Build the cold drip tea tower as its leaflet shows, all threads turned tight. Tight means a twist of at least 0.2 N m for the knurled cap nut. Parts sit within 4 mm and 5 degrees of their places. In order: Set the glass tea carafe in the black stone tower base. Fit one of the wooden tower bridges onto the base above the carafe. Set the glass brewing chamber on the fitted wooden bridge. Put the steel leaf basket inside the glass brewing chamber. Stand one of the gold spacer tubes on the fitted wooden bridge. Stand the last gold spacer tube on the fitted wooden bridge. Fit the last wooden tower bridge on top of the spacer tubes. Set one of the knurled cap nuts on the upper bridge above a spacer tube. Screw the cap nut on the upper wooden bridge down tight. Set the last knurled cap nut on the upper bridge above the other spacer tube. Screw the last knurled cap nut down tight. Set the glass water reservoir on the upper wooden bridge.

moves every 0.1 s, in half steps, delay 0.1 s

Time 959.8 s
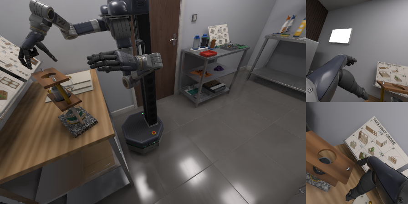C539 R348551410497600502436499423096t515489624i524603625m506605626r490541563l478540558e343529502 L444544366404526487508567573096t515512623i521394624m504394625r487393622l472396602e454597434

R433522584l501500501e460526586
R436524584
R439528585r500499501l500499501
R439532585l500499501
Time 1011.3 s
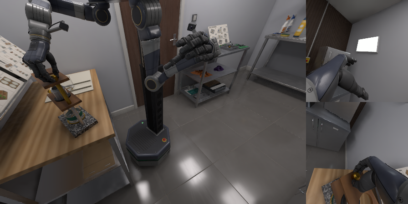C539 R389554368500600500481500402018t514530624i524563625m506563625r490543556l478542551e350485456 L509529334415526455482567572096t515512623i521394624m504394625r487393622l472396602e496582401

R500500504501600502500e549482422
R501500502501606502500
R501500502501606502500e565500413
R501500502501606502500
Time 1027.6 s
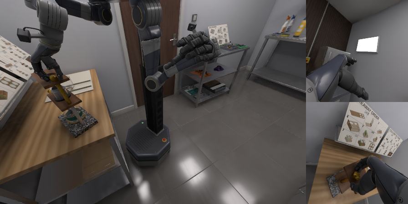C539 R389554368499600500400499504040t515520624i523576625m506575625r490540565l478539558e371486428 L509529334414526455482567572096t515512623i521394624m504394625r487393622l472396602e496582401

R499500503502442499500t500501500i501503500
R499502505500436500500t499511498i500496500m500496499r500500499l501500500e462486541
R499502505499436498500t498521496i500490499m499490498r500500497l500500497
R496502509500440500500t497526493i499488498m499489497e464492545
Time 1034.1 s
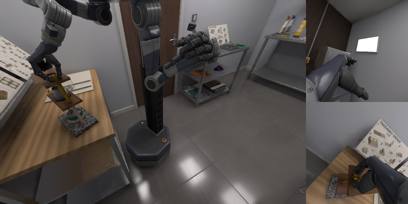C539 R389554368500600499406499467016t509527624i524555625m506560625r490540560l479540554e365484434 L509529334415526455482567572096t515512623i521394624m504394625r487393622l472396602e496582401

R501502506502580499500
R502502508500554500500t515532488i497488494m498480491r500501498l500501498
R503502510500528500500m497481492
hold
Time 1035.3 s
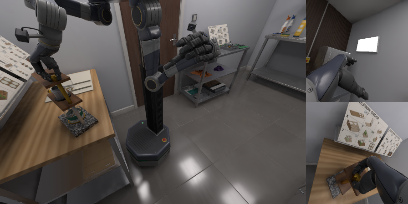C539 R389554368499600500400499509020t510525623i524558624m506564625r491541558l478541552e372487427 L509529334415526455482567572096t515512623i521394624m504394625r487393622l472396602e496582401

Rt502490500i500515500m501513500r500500502l501499502
Rt504493500i500520500m501516500r500500506l501498503
Rt504496501i500521500m500516500l501499505
Rt503500501i499507501m500510500
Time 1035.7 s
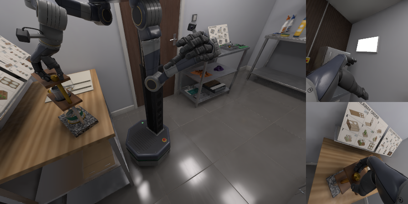C539 R389554368500600500400500510045t513517624i524577625m507578625r491540563l479539556e372487427 L509529334415526455482567572096t515512623i521394624m504394625r487393622l472396602e496582401

Rr500500502l500500503
Rr499500502
Ri500497500m500495501l500500502
Rm500494501r500500501
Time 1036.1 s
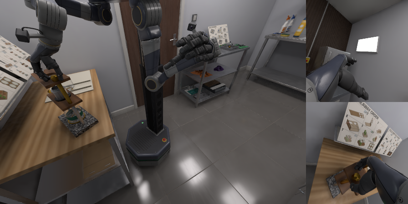C539 R389554368499600500400499510047t514518625i524578625m507582625r490540565l479539559e372487427 L509529334415526455482567572096t515512623i521394624m504394625r487393622l472396602e496582401

Ri500497500m500494500r500500501
Rm500495500
R500498504
R497486511
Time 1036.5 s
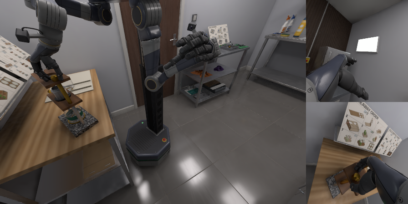C539 R389554368499600500400499510043t514518625i524576625m507575625r490540566l479539560e372487427 L509529334415526455482567572096t515512623i521394624m504394625r487393622l472396602e496582401

R491470519e490476518
R483454531m500501500
R475446540
R462440550
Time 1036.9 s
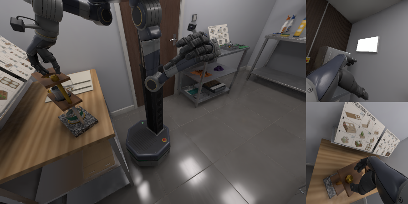C539 R386545374500600500400500510043t514518625i524575625m507576625r490540566l479539560e368481433 L509529334414526455482567572096t515512623i521394624m504394625r487393622l472396602e496582401

R449438560500498500500e450482564
R440444568500494500500e436506573
R431456571500492500500e435514583
R427470573502490499500e441520588
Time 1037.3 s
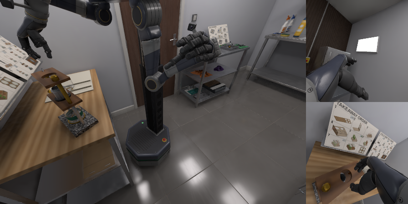C539 R373533388500600499400500506043t514518625i524575625m507576625r490540566l479539560e355480450 L509529334415526455482567572096t515512623i521394624m504394625r487393622l472396602e496582401

R426480576502488499500e447524596
R425490577500488500500e451538601
R424500575501488502500e458548602
R424510575501488502500e469552604
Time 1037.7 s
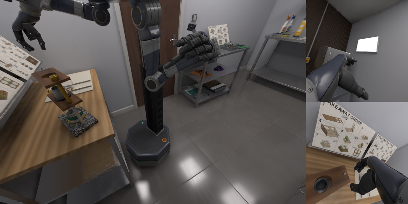C539 R356531404500600500400500496043t514518625i524575625m507576625r490540566l479539560e345488473 L509529334414526455482567572096t515512623i521394624m504394625r487393622l472396602e496582401

R425516574500488500500e481550609
R427522573500488500500e494538615
R427528573500486500500e510520619
R429534572500486500500e522514620
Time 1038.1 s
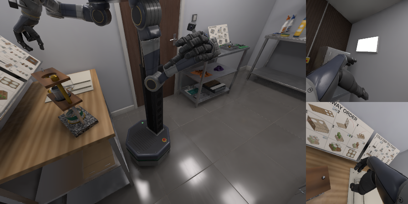C539 R340536421500600500401500486043t514518625i524575625m507576625r490540566l479539560e344496499 L509529334414526455482567572096t515512623i521394624m504394625r487393622l472396602e496582401

R432538570501486502500e527524609
R434544569501486502500e531546600
R436548568500486500500e536562588
R436552568498486501500e542560580 Le500500500
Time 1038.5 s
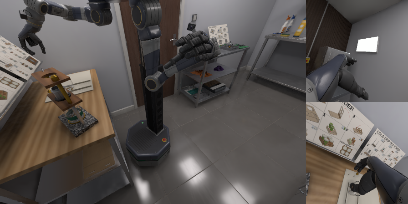C539 R325546436500600501403501475043t514518625i524575625m507576625r490540566l479539560e351505521 L509529334415526455482567572096t515512623i521394624m504394625r487393622l472396602e496582401

R437554567499486503500
R441558565499488505500
R443562561499488505500e548546553
R445564560499488505500e546542543
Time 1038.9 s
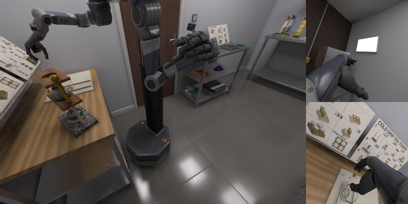C539 R311559451498600500406498466043t514518625i524575625m507576625r490540566l479539560e362516535 L509529334415526455482567572096t515512623i521394624m504394625r487393622l472396602e496582401

R447566559497490506500e544542535
R449572556497490506500e538540524
R450574553497492506500
R451576550497494506500
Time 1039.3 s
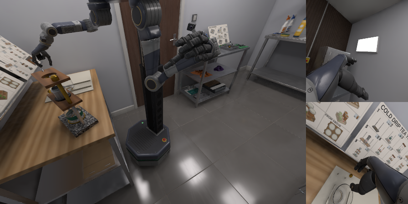C539 R299575463494600498409494458043t514518625i524575625m507576625r490540566l479539560e370526541 L509528334415526455482567572096t515512623i521394624m504394625r487393622l472396602e496582401

R451580547499496505500
R453582542499498505500e508532493
R453584535
R452586526
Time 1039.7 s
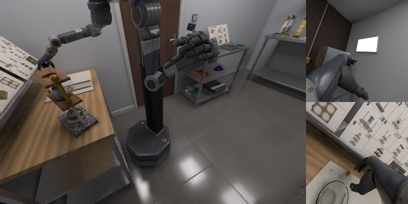C539 R288594473491600497410490457043t514518625i524575625m507576625r490540566l479539560e372533539 L509528334415526455482567572096t515512623i521394624m504394625r487393622l472396602e496582401

R451588515
R448586503
R450580490e461526442
R456560480
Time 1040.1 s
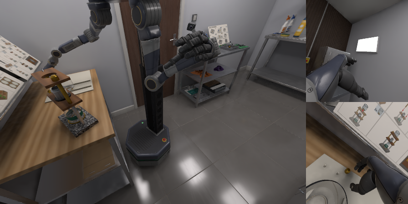C539 R276613474491600496410491457043t514518625i524575625m507576625r490540566l479539560e366541529 L509529334415526455482567572096t515512623i521394624m504394625r487393622l472396602e496582401

R462542476
R469530474
R474520476
R486510485
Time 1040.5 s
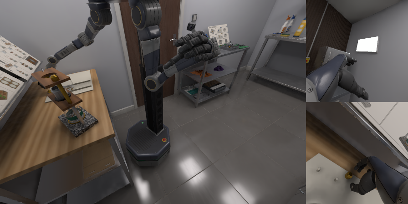C539 R268621469491600496410491457043t514518625i524575625m507576625r490540566l479539560e360544517 L509529334415526455482567572096t515512623i521394624m504394625r487393622l472396602e496582401

hold
R502496499
hold
R502498499
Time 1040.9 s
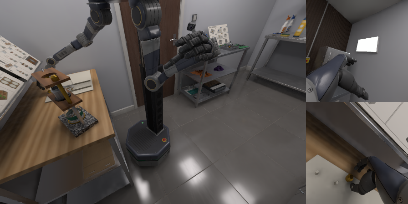C539 R268622469491600496410490457043t514518625i524575625m507576625r490540566l479539560e359544516 L509528334415526455482567572096t515512623i521394624m504394625r487393622l472396602e496582401

R502504499501500497500
R501510497501500495500
R500514493504498491500
R500516493506498490500
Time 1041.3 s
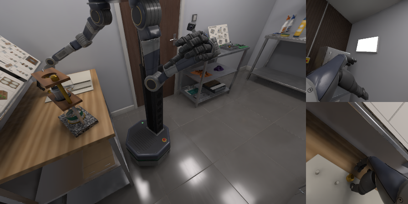C539 R268624468495600498410495456043t514518625i524575625m507576625r490540566l479539560e358545513 L509529334415526455482567572096t515512623i521394624m504394625r487393622l472396602e496582401

R500516496505500492500
R501518497502500496500
R503520498
R503518501
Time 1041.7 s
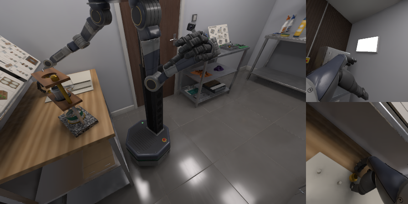C539 R267628467499600500410499456043t514518625i524575625m507576625r490540566l479539560e356546507 L509529334415526455482567572096t515512623i521394624m504394625r487393622l472396602e496582401

R504510502500500500500
R503502501
Rt501500500
hold
hold
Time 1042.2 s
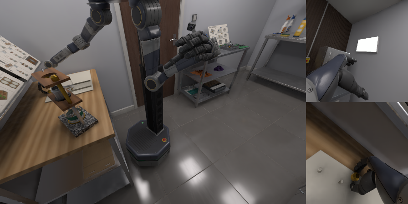C539 R268630467500600500410500456043t515518625i524575625m507576625r490540566l479539560e356547506 L509529334415526455482567572096t515512623i521394624m504394625r487393622l472396602e496582401

hold
R503498498
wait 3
Rt500506500i500495500m500495500
R502500503
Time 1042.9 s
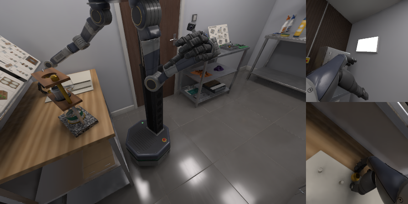C539 R268630467499600500410500456041t515519625i524574625m507575625r490540566l479539560e356547506 L509529334415526455482567572096t515512623i521394624m504394625r487393622l472396602e496582401

Ri500495500m500495500
Rt500505500i500495500m500495500
Rt500505500i500495500m500495500
Rt500505500i500495500m500495500
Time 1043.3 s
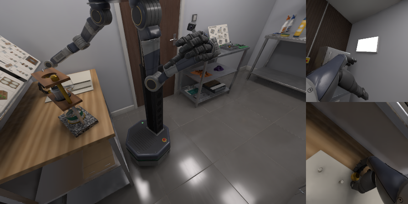C539 R268630467500600500410500456028t515524625i524567626m507568625r490540566l479539560e356547506 L509529334415526455482567572096t515512623i521394624m504394625r487393622l472396602e496582401

Rt500506500i500495500m500495500
Rt500506500i500495500m500495500
Rt500506500i500494500m500495500
Rt500505498i500498499m500498499
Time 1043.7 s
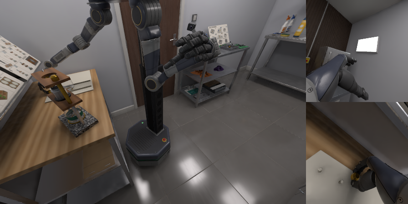C539 R268630467500600500410500456020t515527625i524562626m507563626r490540566l479539560e356547506 L509529334415526455482567572096t515512623i521394624m504394625r487393622l472396602e496582401

Rt501512496i499496498m499496498r500500498l500500498
Rt501518494i498493497m499494496r500500497l501500497
Rt501519494i498492497m499493496r500500497
Ri499491497m500492497r500500497l501501497
